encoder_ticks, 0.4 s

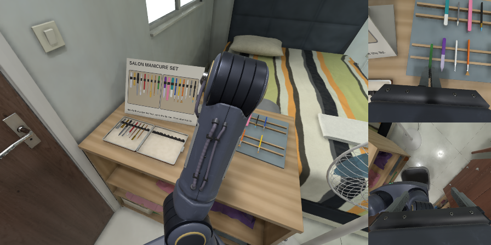R joints 24 -25 26 104 -9 98 -2, 241 -260 322, 0 0 -100, 0 -100 0, 110. L joints -13 22 -71 114 39 21 -43, 352 531 63, 32 27 -91, 66 -75 0, 5. Torso joints 442. Base. Head 67 44. Camera 3 76 659, 28 66 -70, 92 -39 0
2327,1767,2348,3233,1941,3165,2030,110,1904,2297,1241,3345,2490,2287,1554,5,442,0,0,2048,2813,2552

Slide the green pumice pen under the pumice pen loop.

2326,1766,2347,3235,1941,3163,2030,110,2022,2168,1226,3392,2463,2294,1394,0,443,0,0,2048,2813,2552
